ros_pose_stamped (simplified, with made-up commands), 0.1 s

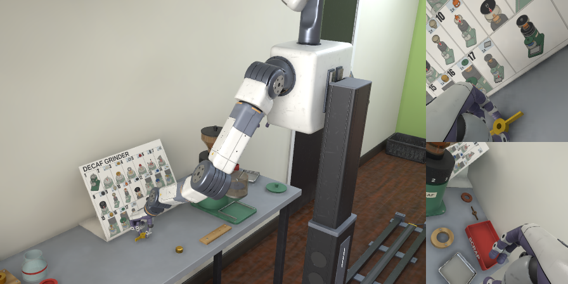R 437 -371 291, 0 0 -100, 82 57 0, 26, tips 15 26 124, 24 67 125, 7 67 125, -10 40 66, -21 39 60. L 482 357 15, 1 1 -100, -100 -6 -1, 9, tips 15 -31 124, 15 -65 125, 7 -44 67, -10 -41 60, -21 -40 54. Base. Camera -642 1353 961, 58 -73 -36, -77 -63 3
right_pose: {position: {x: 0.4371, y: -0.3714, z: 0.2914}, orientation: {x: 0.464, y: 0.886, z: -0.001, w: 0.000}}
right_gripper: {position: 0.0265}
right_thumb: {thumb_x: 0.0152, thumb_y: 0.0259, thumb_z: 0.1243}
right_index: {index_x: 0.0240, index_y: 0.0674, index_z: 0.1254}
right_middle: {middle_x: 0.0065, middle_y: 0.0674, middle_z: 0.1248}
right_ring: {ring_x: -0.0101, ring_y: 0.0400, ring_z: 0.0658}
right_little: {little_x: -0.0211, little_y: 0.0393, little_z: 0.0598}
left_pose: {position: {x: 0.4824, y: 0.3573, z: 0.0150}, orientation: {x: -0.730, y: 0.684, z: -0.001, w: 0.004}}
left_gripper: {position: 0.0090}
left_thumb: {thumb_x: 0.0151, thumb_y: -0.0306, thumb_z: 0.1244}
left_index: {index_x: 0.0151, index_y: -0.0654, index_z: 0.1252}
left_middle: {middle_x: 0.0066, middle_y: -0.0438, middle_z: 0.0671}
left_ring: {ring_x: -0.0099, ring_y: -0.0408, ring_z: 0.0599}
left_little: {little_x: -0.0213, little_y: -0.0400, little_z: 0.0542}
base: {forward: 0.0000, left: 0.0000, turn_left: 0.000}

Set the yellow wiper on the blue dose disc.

right_pose: {position: {x: 0.4375, y: -0.3711, z: 0.2914}, orientation: {x: 0.464, y: 0.886, z: -0.001, w: 0.000}}
right_gripper: {position: 0.0266}
right_thumb: {thumb_x: 0.0152, thumb_y: 0.0260, thumb_z: 0.1243}
right_middle: {middle_x: 0.0065, middle_y: 0.0673, middle_z: 0.1248}
right_ring: {ring_x: -0.0101, ring_y: 0.0400, ring_z: 0.0659}
right_little: {little_x: -0.0216, little_y: 0.0392, little_z: 0.0592}
left_pose: {position: {x: 0.4823, y: 0.3576, z: 0.0142}, orientation: {x: -0.730, y: 0.684, z: 0.000, w: 0.004}}
left_gripper: {position: 0.0000}
left_thumb: {thumb_x: 0.0153, thumb_y: -0.0352, thumb_z: 0.1233}
left_index: {index_x: 0.0159, index_y: -0.0600, index_z: 0.1240}
left_middle: {middle_x: 0.0065, middle_y: -0.0438, middle_z: 0.0669}
left_ring: {ring_x: -0.0105, ring_y: -0.0411, ring_z: 0.0595}
left_little: {little_x: -0.0209, little_y: -0.0400, little_z: 0.0542}
